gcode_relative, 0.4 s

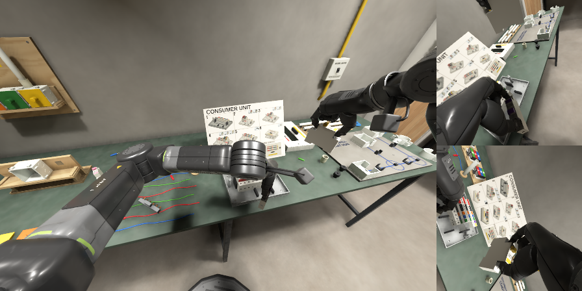R 487 -239 336, 32 -28 -91, 65 76 0, 25, tips 14 20 124, 15 75 125, 6 45 63, -10 43 56, -22 42 51. L 379 -99 170, -7 -19 -98, -94 35 0, 27, tips 14 -16 124, 15 -71 125, 7 -45 62, -10 -43 56, -22 -42 51. Base. Head 10 39. Camera 86 13 574, 75 13 -65, 17 -99 0

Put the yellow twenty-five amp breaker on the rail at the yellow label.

T1 G91 G1 X-0.7 Y0.0 Z0.3 A0.1 B0.0 C0.0 S9.4
T2 G91 G1 X-0.2 Y-0.1 Z0.1 A0.0 B0.0 C0.0 S11.4
M100 (base) 33.1 -104.1 12.9
